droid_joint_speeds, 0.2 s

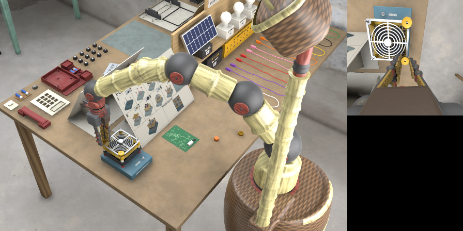R joints -17 42 22 61 0 54 -168, 733 218 939, 0 0 -100, -9 100 0, 22. Torso joints 274. Base. Camera -290 1011 2323, 44 -56 -70, -78 -62 0

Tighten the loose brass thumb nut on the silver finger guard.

[0.00, 0.00, 0.00, 0.00, 0.01, -0.01, 0.60, 0.90, 0.000, 0.000, 0.000, 0.00]
